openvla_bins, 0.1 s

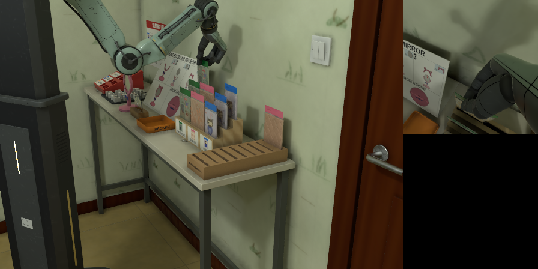R 6 -292 1829, -42 76 49, 79 4 61, 0, tips 20 41 149, 25 54 140, 7 55 138, -14 48 80. Base. Camera 1472, -1 -94 -34

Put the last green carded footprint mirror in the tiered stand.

128 129 128 128 127 127 0 128 128 128 128 128 128 128 128 128 128 128 128 128 128 128
